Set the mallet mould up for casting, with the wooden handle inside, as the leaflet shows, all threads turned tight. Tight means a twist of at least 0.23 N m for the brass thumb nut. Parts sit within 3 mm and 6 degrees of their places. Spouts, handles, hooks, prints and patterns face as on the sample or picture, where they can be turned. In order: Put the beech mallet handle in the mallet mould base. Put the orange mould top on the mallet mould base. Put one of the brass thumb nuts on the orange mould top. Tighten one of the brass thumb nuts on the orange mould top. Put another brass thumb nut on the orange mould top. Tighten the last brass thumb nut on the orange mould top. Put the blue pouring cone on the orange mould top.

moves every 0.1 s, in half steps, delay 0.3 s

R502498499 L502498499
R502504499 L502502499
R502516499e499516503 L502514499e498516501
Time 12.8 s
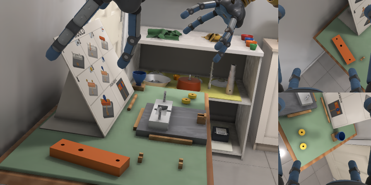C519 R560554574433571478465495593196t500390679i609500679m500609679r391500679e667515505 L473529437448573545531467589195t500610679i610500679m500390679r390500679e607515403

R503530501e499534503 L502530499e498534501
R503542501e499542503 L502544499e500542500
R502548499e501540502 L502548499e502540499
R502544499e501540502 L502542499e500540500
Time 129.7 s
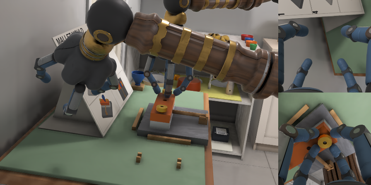C519 R530592537500600500600500504040t500470679i530500679m500529679r471500679e625507579 L465569463467565568594525521098t500559679i559500679m500441679r441500679e591537404

hold
hold
R503498501500506500500t500501500i498500500m500498500r501500500
R503498501500516500500t500505500i494500500m500495500r505500500
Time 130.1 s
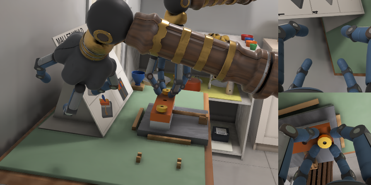C519 R530592537500600500594500535040t500470679i530500679m500529679r471500679e622502583 L465569463467565568594525521098t500559679i559500679m500441679r441500679e591537404

R502498499500536500500
R502498499500556500500t500505500i494500500m500495500r505500500
R502500499500578500500t500505500i494500500m500495500r505500500
R502500499500596500500t500505500i499500500m499500500r500499500
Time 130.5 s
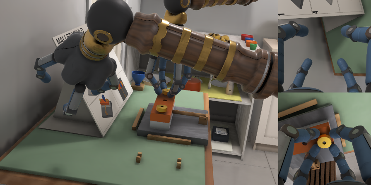C519 R530592537500600500597500526034t500473679i526500679m500527679r473500679e623502583 L465569463467565568594525521098t500559679i559500679m500441679r441500679e591537404

R502500499500604500500t500501499i497500498m499497498r503499498
R502500499500604500500t500504497i491500495m499491496r508499496
R502500499502602499500t500507496i486500493m499486493r513500494
R501500497503604501500t500509495i485501492m498484492r515500493
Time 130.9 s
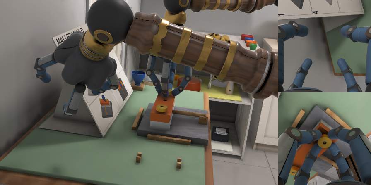C519 R530592537500600499589500454029t500477680i524500680m501526680r475501679e628512574 L465569463467565568594525521098t500559679i559500679m500441679r441500679e591537404

R502500499503604501500t500508496e509530453
R502498499500604500500r513499494
R502498499500604500500
R502498499503602501500i485502493
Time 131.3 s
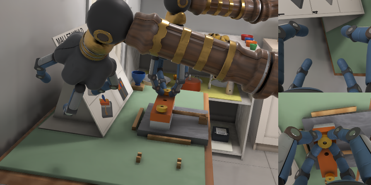C519 R531592537500600500528500404026t500478678i522499679m502524679r477501678e632521563 L465569463467565568594525521098t500559679i559500679m500441679r441500679e591537404

R502498499503602501500
R502498499500604500500
R502498499500604500500
R502500499502602499500e495508472
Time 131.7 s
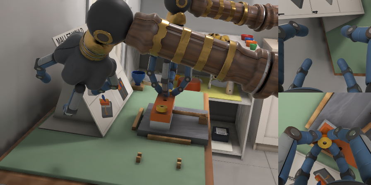C519 R531592537499600500451500413026t500478678i522499679m502524679r477501679e635527551 L465569463467565568594525521098t500559679i559500679m500441679r441500679e591537404

R502500499502602499500
R502498499501604502500i486503493m496485493
R502498499501602502500
R503500501500600500500
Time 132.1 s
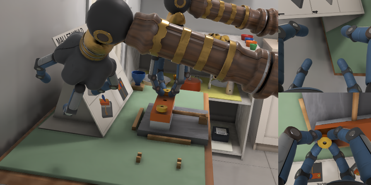C519 R531592537500600500403500474026t500478678i522499679m502524679r477501679e635530543 L465569463467565568594525521098t500559679i559500679m500441679r441500679e591537404

R503500501500598500500
R503500501500598500500e495502487
R503500501500598500500
R503500501500598500500i485504492m496486493r513500493
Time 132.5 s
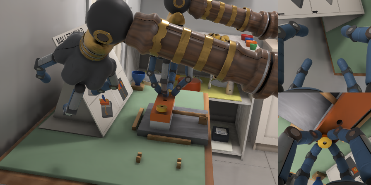C519 R531592537500600500409500541026t500478678i522499679m502524679r477501679e635532538 L465569463467565568594525521098t500559679i559500679m500441679r441500679e591537404

R502500499500598500500
R502500499501598502500
R503500501501598502500
R503498501500598500500e495500493
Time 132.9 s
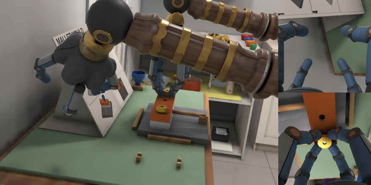C519 R530592537500600500472500596026t500478678i522500679m501524679r477500679e634533533 L465569463467565568594525521098t500559679i559500679m500441679r441500679e591537404

R503500501500600500500
R503500501500600500500
R504498499500598500500
R504500499500594500500i486503493r513501494
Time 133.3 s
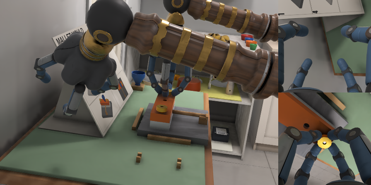C519 R530592537500600500546500589026t500478678i522500679m501524679r476500678e634533530 L465569463467565568594525521098t500559679i559500679m500441679r441500679e591537404

R504500499501588502500
R504498499501574502500
R502498499500552500500
R502500499500526500500
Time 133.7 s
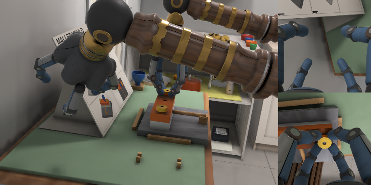C519 R530592537500600500590500543026t500478678i522500679m501524679r476500678e634534528 L465569463467565568594525521098t500559679i559500679m500441679r441500679e591537404

hold
hold
Rt500507497r513502494
R504498499500494500500t500503498i493501497m498493497r506501497
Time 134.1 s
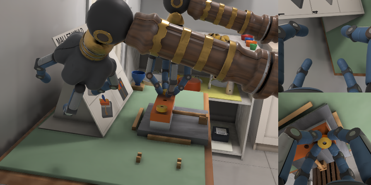C519 R530592537500600500599500512026t500478678i522500679m501524679r476501679e634534526 L465569463467565568594525521098t500559679i559500679m500441679r441500679e591537404

R503498497500486500500t500499500i500500501m500500501r500499500
R503500497500466500500i501500500m500501500r499500500e496496512
R503500497500442500500t500499500i501500500m500502500r498500500
R504500499498422501500t500498500i501499499m500502499r498501500
R502500499498408501500t500497500i503499499m500503499r497501500
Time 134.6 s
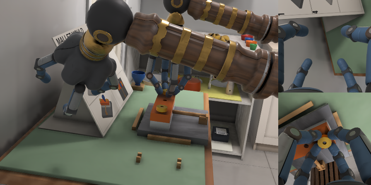C519 R530592537500600500599500517028t500477678i523500680m501524679r476500679e634534526 L465569463467565568594525521098t500559679i559500679m500441679r441500679e591537404

R502500499500402500500t500495500i506498499m500504500r496500500
R503500501500402500500m499503500
R503498501500402500500i504500500
R503498503500402500500i501500500e496494523
